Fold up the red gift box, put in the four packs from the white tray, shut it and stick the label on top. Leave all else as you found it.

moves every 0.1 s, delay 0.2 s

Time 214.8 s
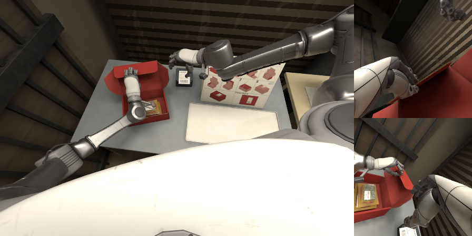C565 R495626370478596520417471548068t512508634i525593635m506593635r488594631e606551331 L436638376481539590508592462003t517459634i527440636m508439635r489441632e390624258 E486565

L503483485490500498500t499504499i500495499m499495499r500495500
L503483485490500498500t499508500i499489499m499491500r500491500
L503482483490500498500t500503500i499496499m499498500r500497500
L503480481490499498500t499503501i499497500m500498501r500497500e497500494
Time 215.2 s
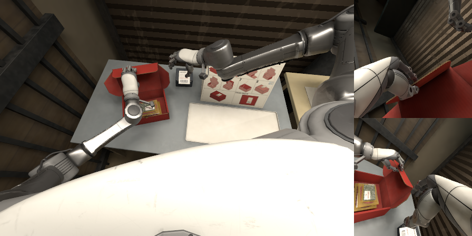C565 R495626370478596520417471548068t512508634i525593635m506593635r488594631e606551331 L438632370483553583510585448013t516462634i526434636m507434635r489435632e388626252 E486565

L504477477489499498500t499505500i499498500m500496500r500496500e497500496
L505474472488500497500t499509500i499494500m500491500r500492500e498500497
L498476472489502498500t499503500i500499500m500497500r500498500
L486483477490505501500t499504500i500498500m500497500r500497500
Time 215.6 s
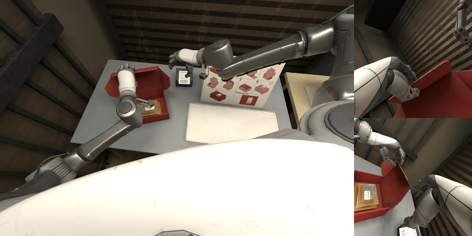C565 R495626370478596520417471548068t512508634i525593635m506593635r488594631e606551331 L440623360485566573513575435024t515469634i525429635m507428635r489429632e386626249 E486565

L470492484491508503500t499505500i500495500m500495500r500495500
L454500489492512504500t499509500i500491500m500491500r500491500e442459479
L444504492492515505500t498510500i500490500m500490500r500490500e435445473
L442505493492516505500t498511500i500490500m500489500r500489500e441439471
